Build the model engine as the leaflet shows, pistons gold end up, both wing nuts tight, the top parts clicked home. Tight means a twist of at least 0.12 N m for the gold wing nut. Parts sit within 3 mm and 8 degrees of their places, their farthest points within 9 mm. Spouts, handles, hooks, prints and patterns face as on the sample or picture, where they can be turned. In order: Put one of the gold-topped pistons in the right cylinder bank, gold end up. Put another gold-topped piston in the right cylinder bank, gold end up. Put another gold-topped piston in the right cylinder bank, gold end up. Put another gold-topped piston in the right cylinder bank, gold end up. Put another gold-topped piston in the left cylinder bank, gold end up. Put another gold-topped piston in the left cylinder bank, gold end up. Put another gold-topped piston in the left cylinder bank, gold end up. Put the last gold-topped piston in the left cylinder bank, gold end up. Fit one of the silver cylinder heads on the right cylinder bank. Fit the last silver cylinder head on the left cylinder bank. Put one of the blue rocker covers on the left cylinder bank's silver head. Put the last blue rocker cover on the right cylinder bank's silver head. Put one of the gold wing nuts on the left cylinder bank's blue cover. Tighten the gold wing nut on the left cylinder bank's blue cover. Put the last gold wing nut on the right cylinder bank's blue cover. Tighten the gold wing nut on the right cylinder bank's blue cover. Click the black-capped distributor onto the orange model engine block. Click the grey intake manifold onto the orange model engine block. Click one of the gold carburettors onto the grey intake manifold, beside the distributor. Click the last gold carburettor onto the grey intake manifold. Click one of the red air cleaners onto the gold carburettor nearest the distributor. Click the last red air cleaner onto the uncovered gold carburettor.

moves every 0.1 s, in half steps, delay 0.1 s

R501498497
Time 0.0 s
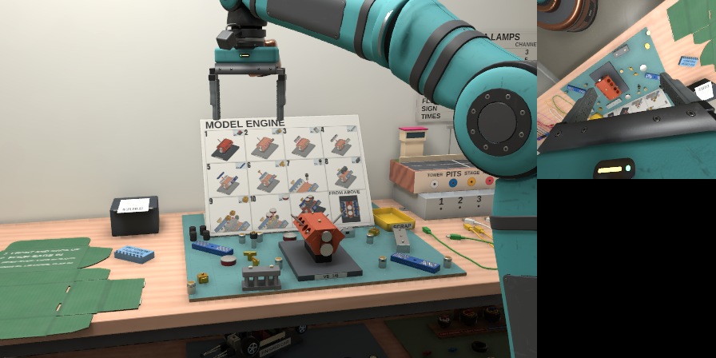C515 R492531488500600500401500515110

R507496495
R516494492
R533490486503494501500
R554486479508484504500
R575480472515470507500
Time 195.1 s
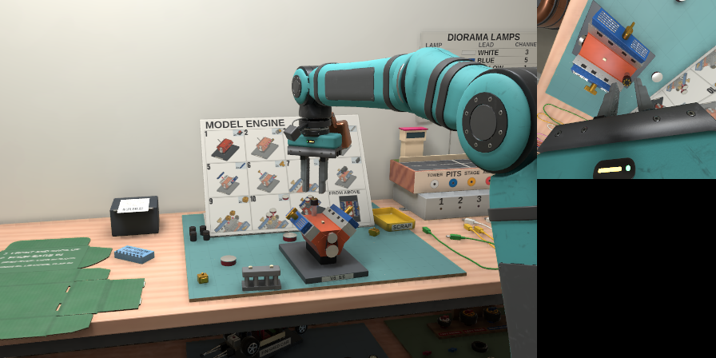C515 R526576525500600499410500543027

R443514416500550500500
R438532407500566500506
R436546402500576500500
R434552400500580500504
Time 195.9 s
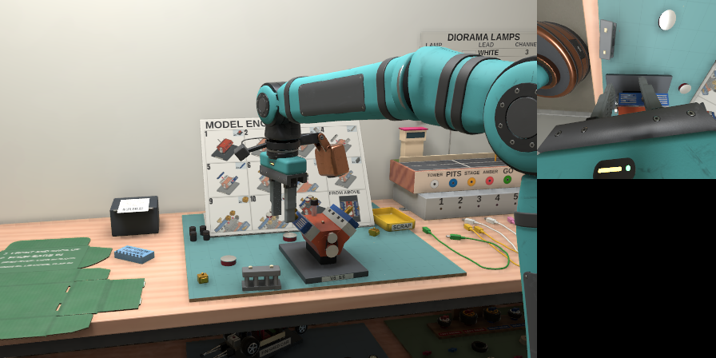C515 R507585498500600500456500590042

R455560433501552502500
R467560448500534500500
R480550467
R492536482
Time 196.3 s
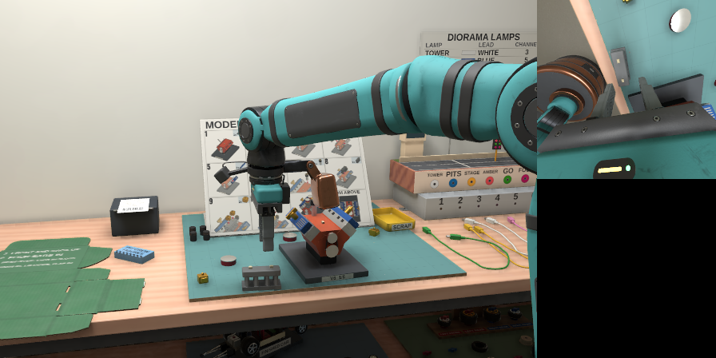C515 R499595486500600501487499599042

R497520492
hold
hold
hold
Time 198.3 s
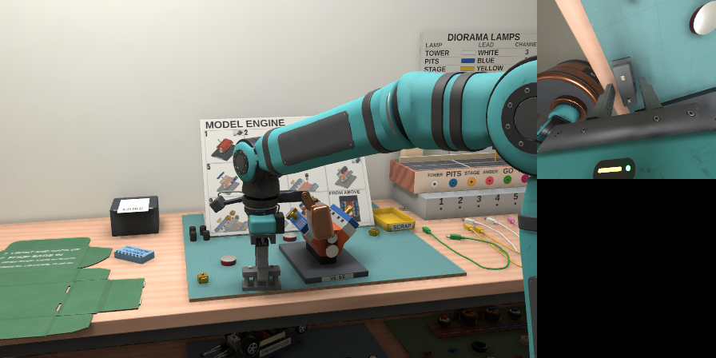C515 R497608485500600500490500600041

hold
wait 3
R502488499
R502474499
R502448499500498500500
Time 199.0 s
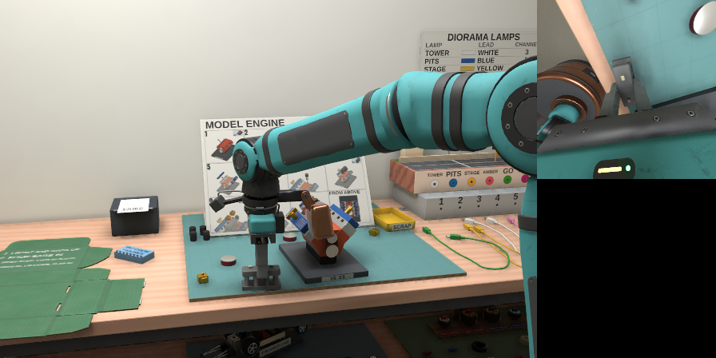C515 R497607485500600500490500600024

R504424501500494500500
R513404506500478500500
R520392514501456502500
R528396520501436502500
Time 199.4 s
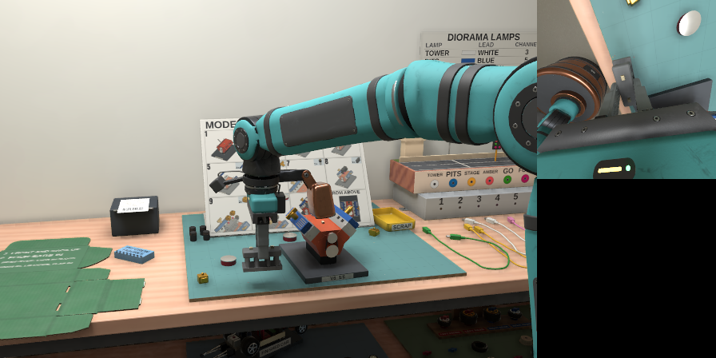C515 R498596485500600500484500599024

R534404524500422500500
R540416529500414500500
R546424535500412500500
R550430540500410500500
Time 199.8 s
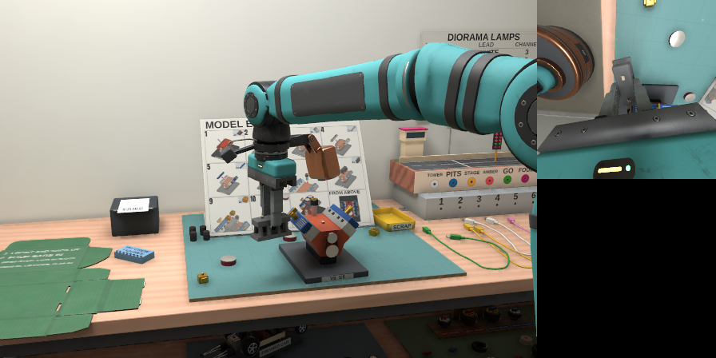C515 R503581490500600500445500583024

R555436542500410500500
R558442545502410499500
R561450549503410501500
R565460552503410501500
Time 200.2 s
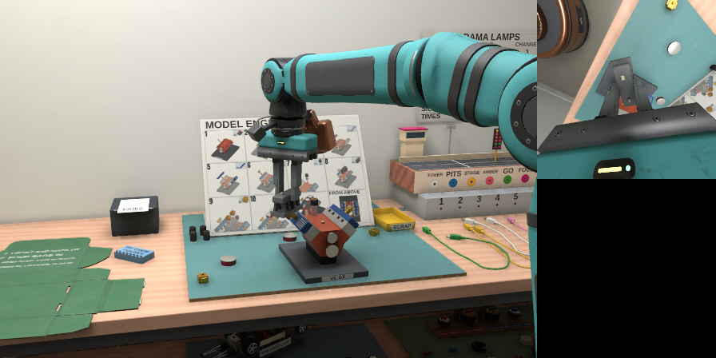C515 R511571497500600500412500547024

R567470553500412500500
R568482555500416500500
R566498551500422500500
R563522548502438499500
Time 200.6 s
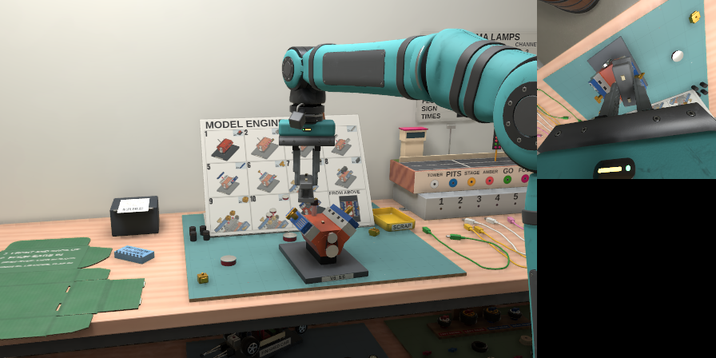C515 R522567506500600499400500500024

R554546540502454499500
R540564529502474499500
R522570516
R510558505
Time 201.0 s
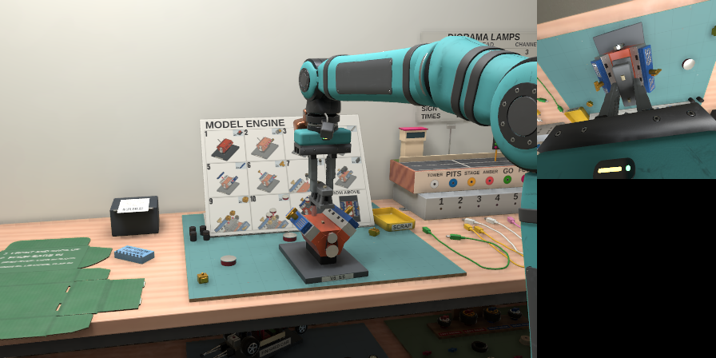C515 R530574513500600500403500476024

R504540501
hold
R501508497
hold
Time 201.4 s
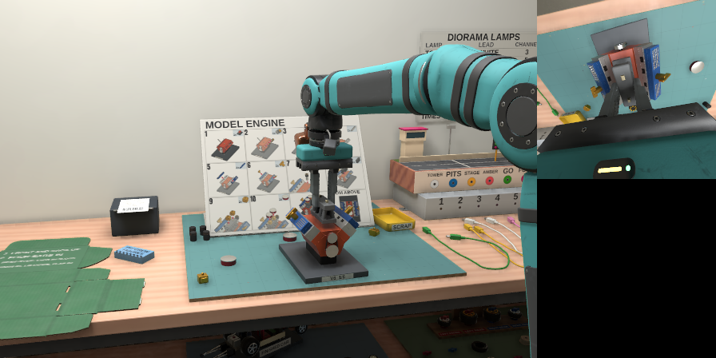C515 R530581513500600500403500475024

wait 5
R501498497
R501502497
R501504497
R501506497
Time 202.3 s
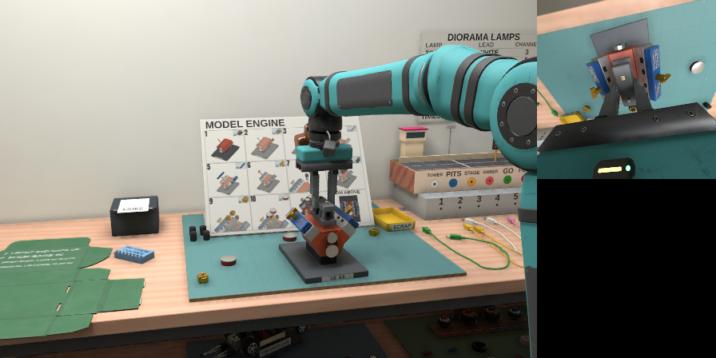C515 R530582513500600500403500475024

R502508499
R502508499
R502510499
R501510497
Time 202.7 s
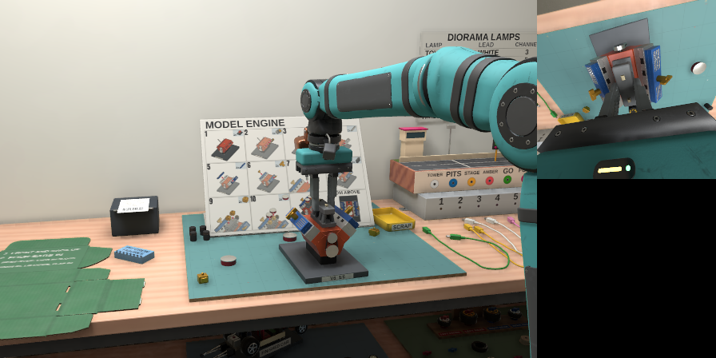C515 R530583513500600500403500475024

R501510497
R501514497
R501516497
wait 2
R502520499
R502524499
R502528499
R502532499
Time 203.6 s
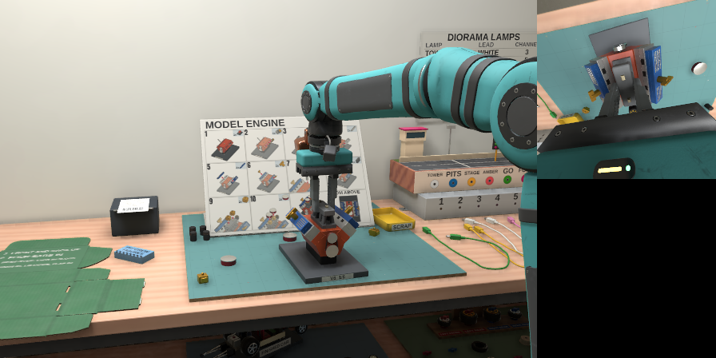C515 R530584513500600501403500475024

R502536499
R502540499
hold
R502538499
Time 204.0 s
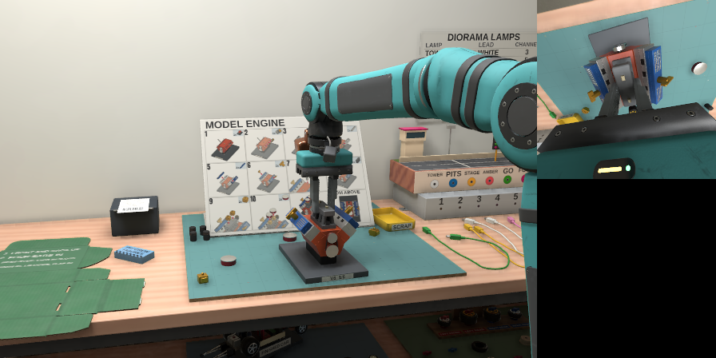C515 R530584513499600501403499475025

hold
hold
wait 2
R502520499
R502508499
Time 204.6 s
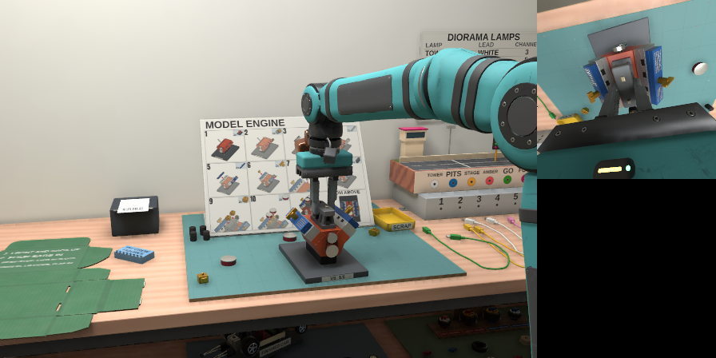C515 R530585513499600501403500475024

R502500499
R502494499
hold
R502492499
hold
hold
R501496497500500500500
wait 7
R501496497500500500510
hold
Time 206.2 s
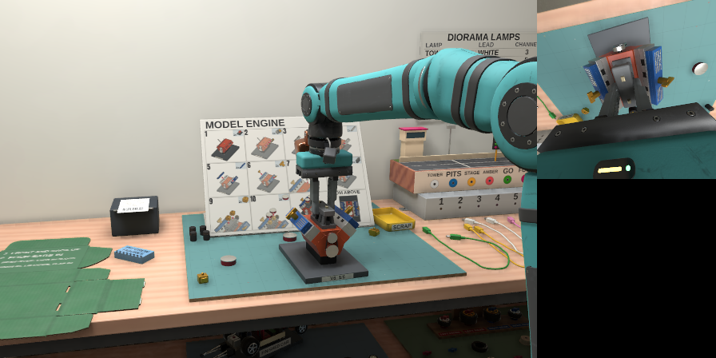C515 R530585513499600501403500475024

hold
hold
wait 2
R501486497
R504470499498500501500
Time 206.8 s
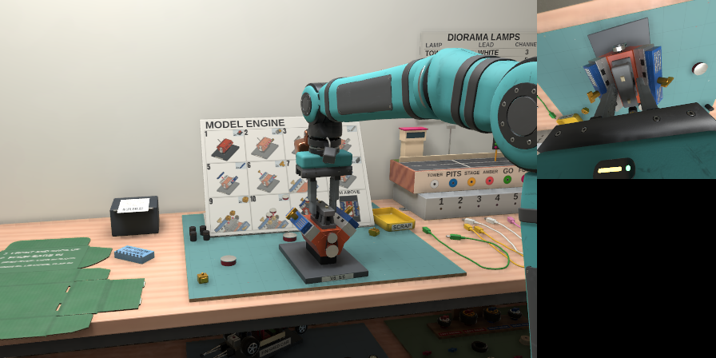C515 R530585513499600501403500475034

R505444502
R511424507
R524420526500504500500
R540430543500512500500
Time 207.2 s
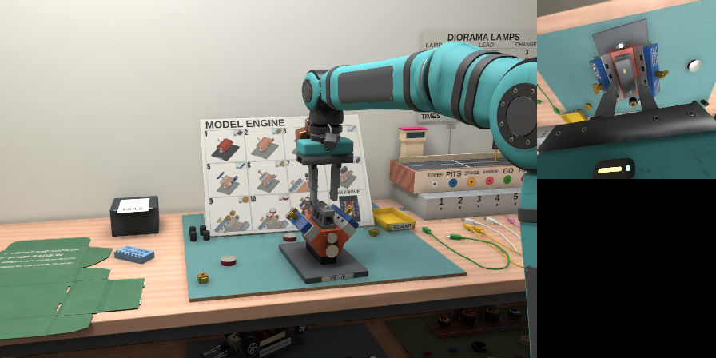C515 R531577514499600500403499475034

R562460567500530500500
R576490586500548500503
R586520595500562500500
R589540598499572498500
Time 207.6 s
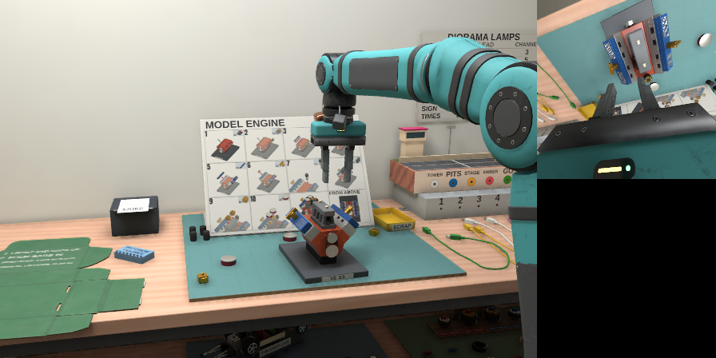C515 R540571525499600500400499492037

R589558596499576498500
R585570593499578498500
R580580589502578499500
R576588584502576499503
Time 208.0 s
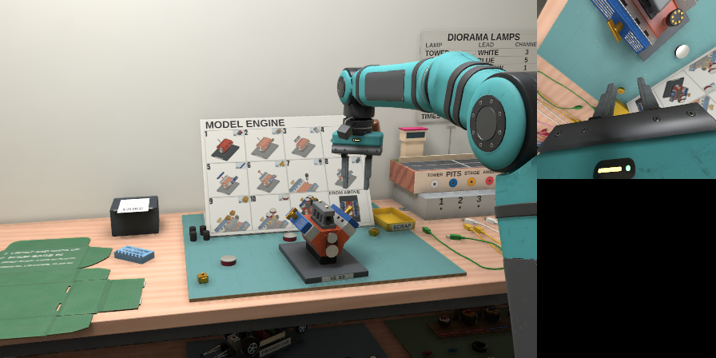C515 R553580541499600499406500533037

R569594576502572499500
R562594567499562498500
R550588552499546498500
R537578538500530500500
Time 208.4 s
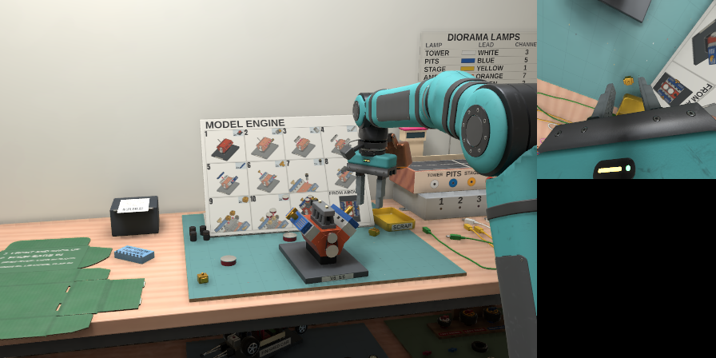C515 R564595553499600500425500566040

R524560521
R512542511502506499500
R505524502
hold
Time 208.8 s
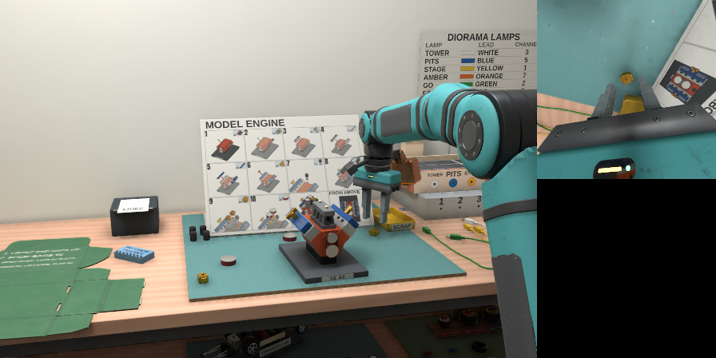C515 R568605557500600500432500573040

hold
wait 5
R501498497500498500500
R501502497500494500500
R501510497500486500500
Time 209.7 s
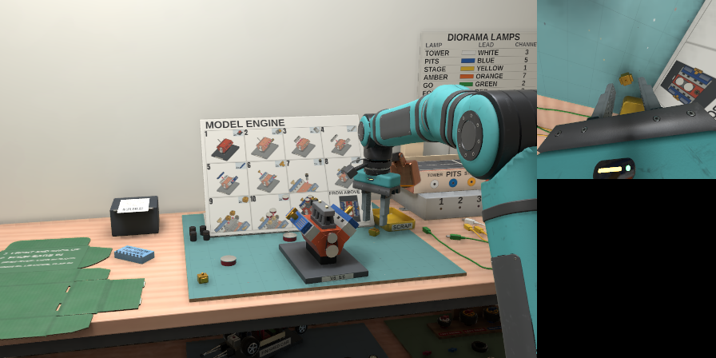C515 R568606557500600500432500573040

R502518499500482500500
R502526499
R502532499
R501530497501496502500
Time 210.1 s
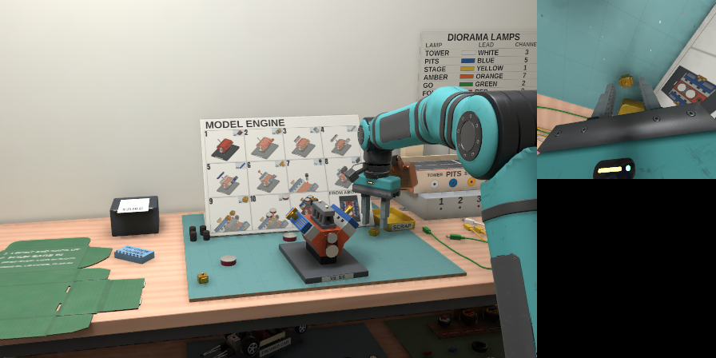C515 R568609557500600500426500568040

R503524497
hold
hold
hold
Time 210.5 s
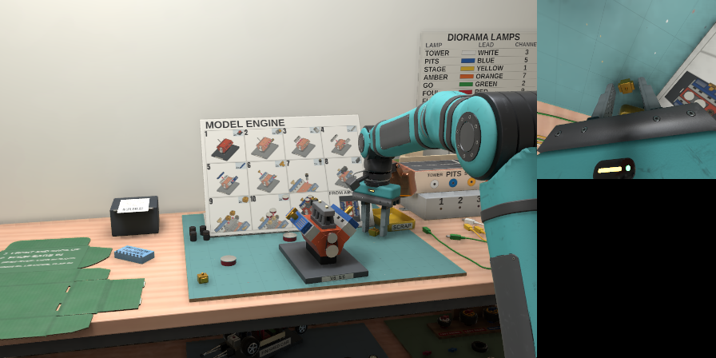C515 R568614557499600500425500566040

R501498497500500500475
hold
hold
hold
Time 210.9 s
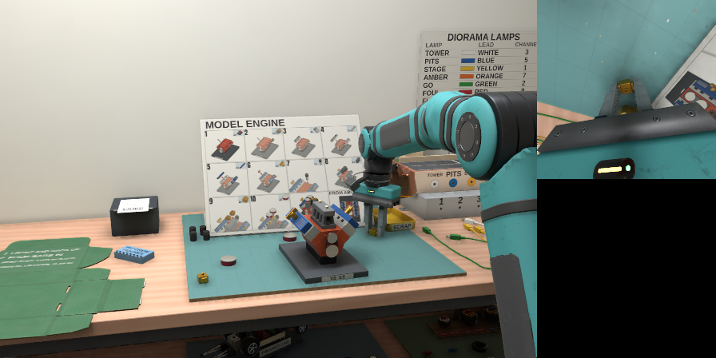C515 R568614557499600500425500566025

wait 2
R499488498
R499476496
R492452490500502500500
R482432479502506499500
R466410463500514500500
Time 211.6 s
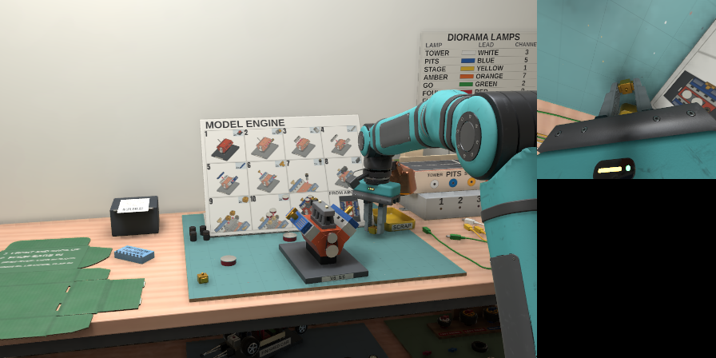C515 R567611557499600500425500566024

R450398448500524500500
R436388433500534500500
R429386423500542500500
R420390416500546500500
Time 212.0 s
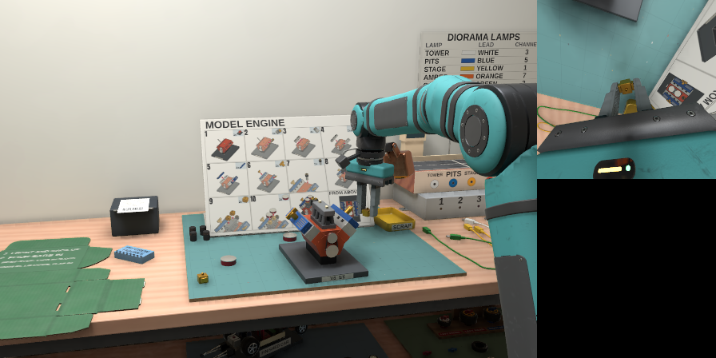C515 R560597550500600500433500574024

R416398411498548501500
R410410404499548503500
R406424401499546503500
R407442403499540503500
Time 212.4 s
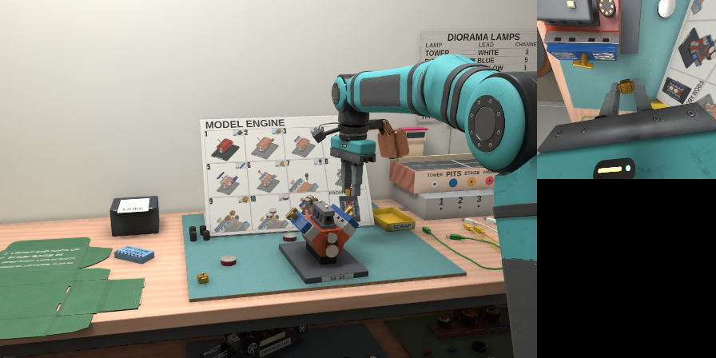C515 R547580537500600500454500589024

R413460409498530501500
R429488425498520501500
R448510442
R469524464
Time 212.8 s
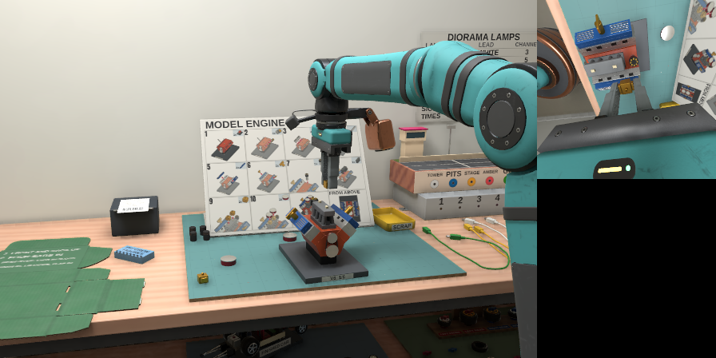C515 R533573522500600500472500596024

R485524482
R495516493
hold
hold
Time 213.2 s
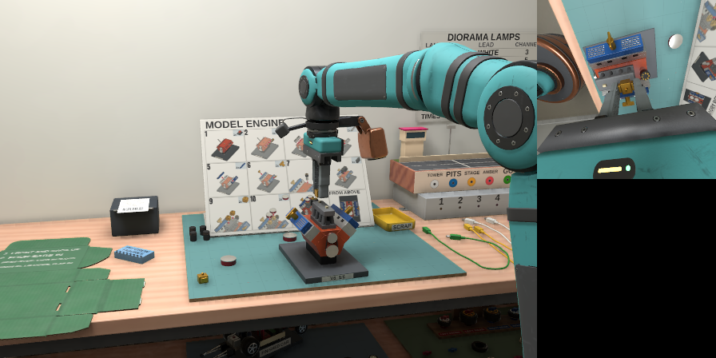C515 R529577518499600500474500597024

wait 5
R503498497
R503500497
R503504497
R501508497
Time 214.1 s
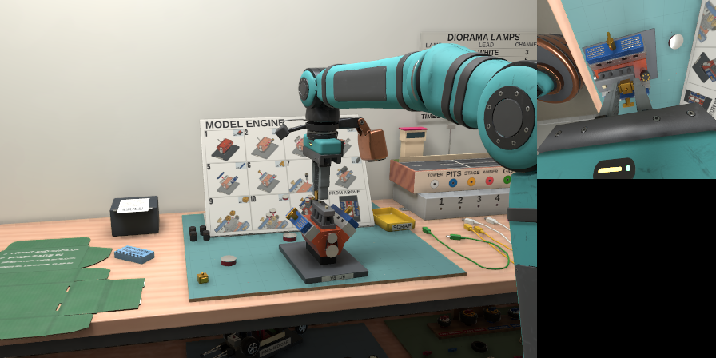C515 R529578518499600500474500597024

R501510497
R501510497
R501510497
R501510497
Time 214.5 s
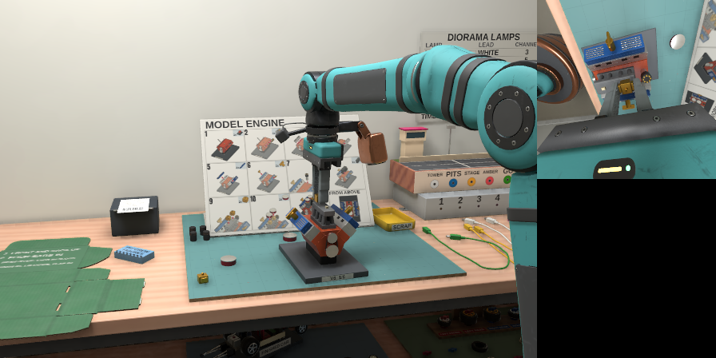C515 R529580518499600500474500597024

R501510497
R501512497
R501514497500500500500
hold
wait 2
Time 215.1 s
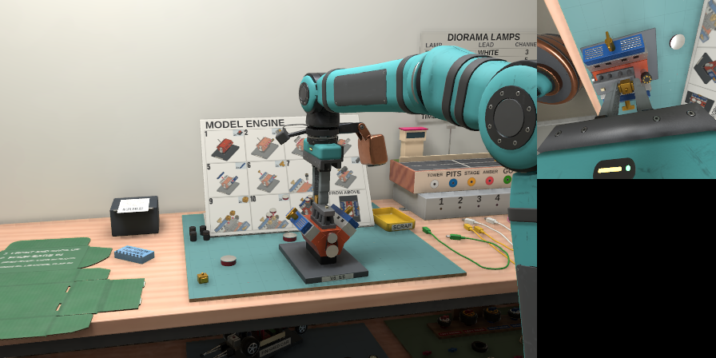C515 R529580518499600500474500597024

R501508497
R501502497
R501498497
R501494497
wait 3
R501494497500500500510
hold
hold
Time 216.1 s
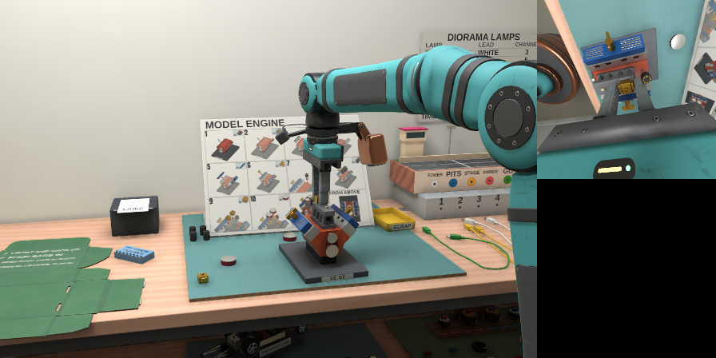C515 R529580518499600500474500597034

hold
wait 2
R501488497
R501476497
R494454494
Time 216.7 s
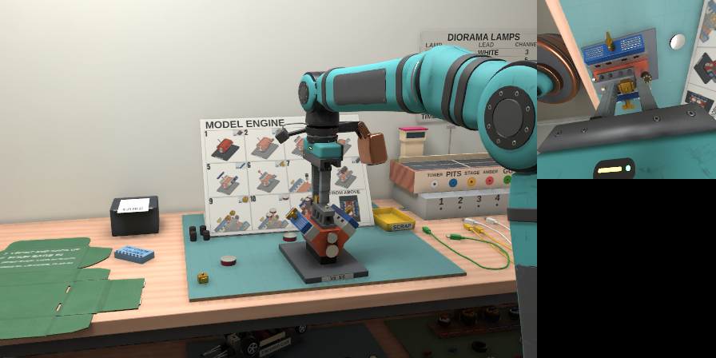C515 R529579518499600500474500597034

R484440491500498500500
R461438480500490500500
R437450471500478500500
R414472460500458500500
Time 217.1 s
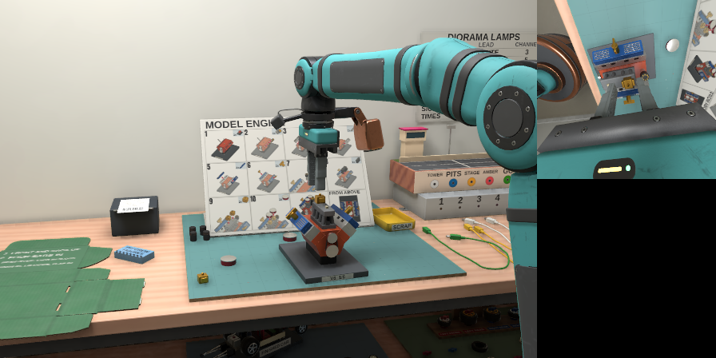C515 R525571516500600500472500596034

R402492456500438500500
R397512453501424502500
R397524453501416502500
R399532455501414502500
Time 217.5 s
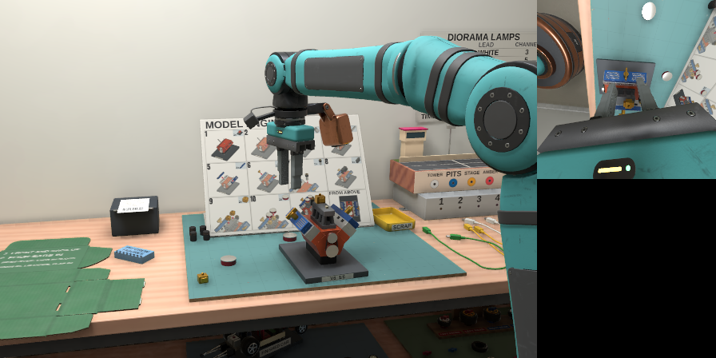C515 R510570510500600500442500581034

R402540456500412500500
R405546457500412500500
R407552458500412500500
R410558459501412502500
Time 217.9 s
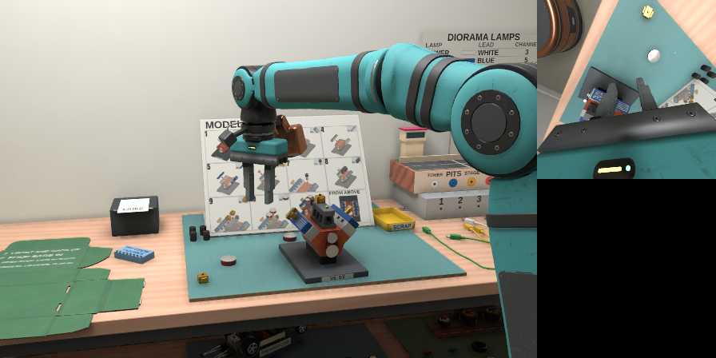C515 R494577503500600500410500545034

R412564461501414502500
R417568461501414502500
R419570462501416502500
R422572466500424500500
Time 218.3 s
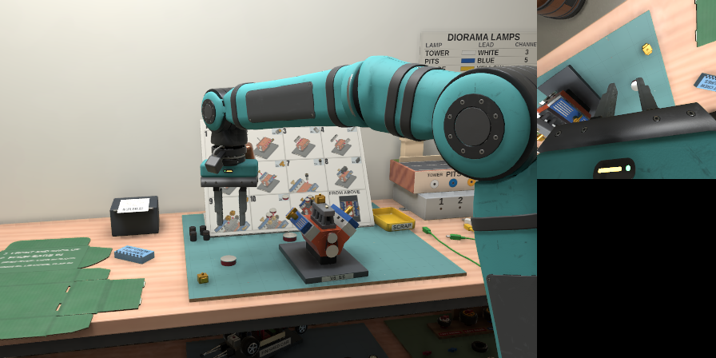C515 R480587497500600500400500498034

R429574467500436500500
R442572474500454500500
R459566478501472502500
R476550487501486502500
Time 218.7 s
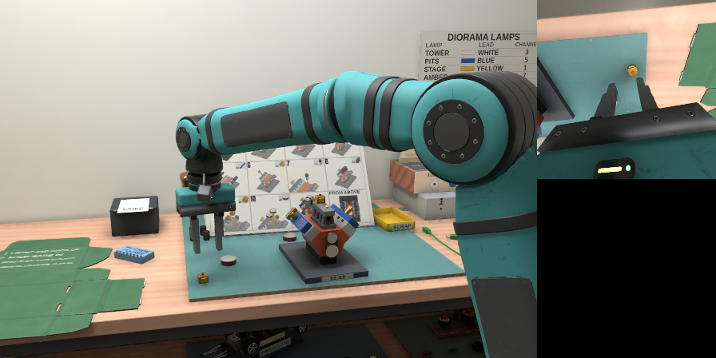C515 R469600492501600500407501464034

R489536493
hold
R499508498
hold
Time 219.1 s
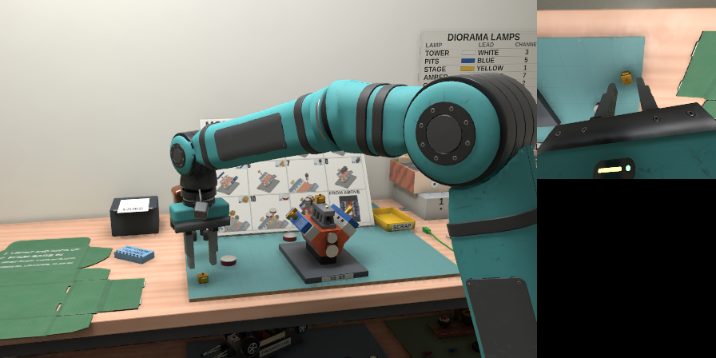C515 R467606491500600500408500460034

R501498497
hold
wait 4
R501504497
R501514497
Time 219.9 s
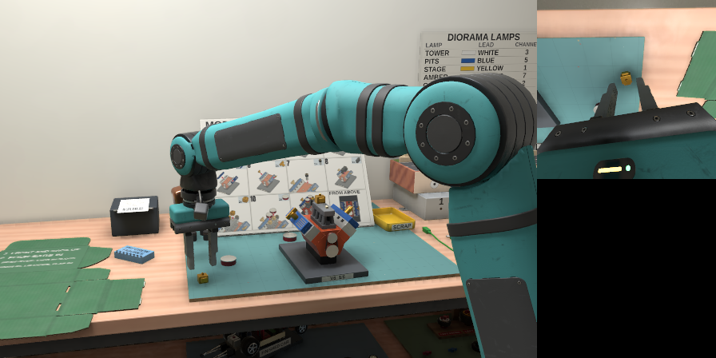C515 R467606491500600500408500460034

R501528497
R503538497
R503536497
R501528497
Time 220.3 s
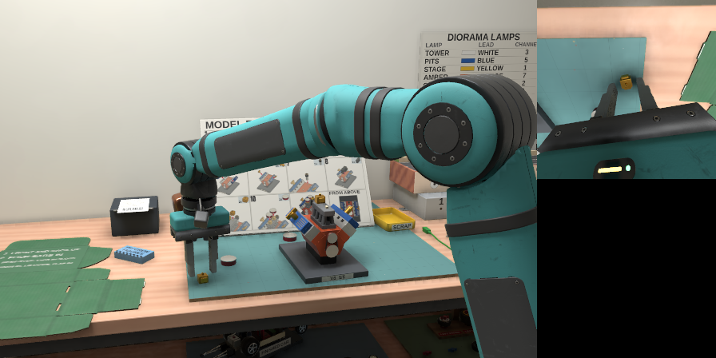C515 R467611491500600500408500460034

R501514497
hold
hold
hold
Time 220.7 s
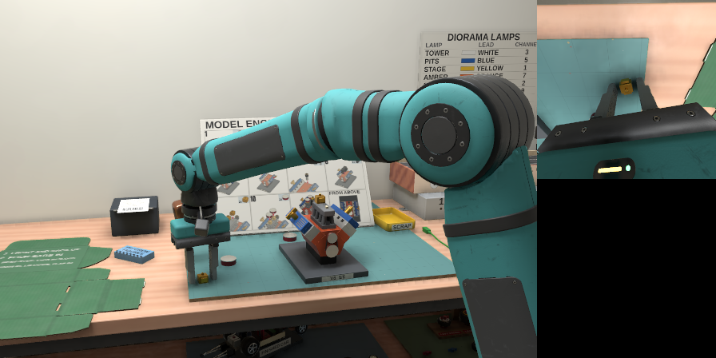C515 R467614491500600500408500460034

R501498497500500500475
hold
hold
hold
hold
